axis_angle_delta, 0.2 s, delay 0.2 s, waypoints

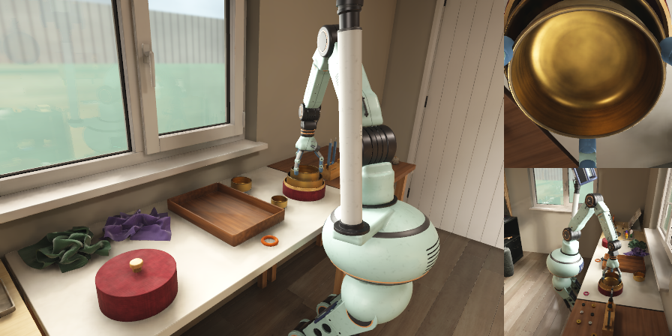R 345 -236 118, 0 0 -100, 84 54 0, 120, tips 0 -69 147, 58 34 147, -59 34 147. Base. Camera -409 924 586, 64 -69 -33, -73 -69 2

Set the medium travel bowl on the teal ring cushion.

position: 0.0 0.0 -1.4; rotation: -0.26 -0.69 -0.68 0.6; gripper: 10.5; thumb: 0.0 1.1 0.1; index: -1.5 -0.8 0.2; middle: 1.5 -0.8 0.1
base: 0.0 0.0 0.0
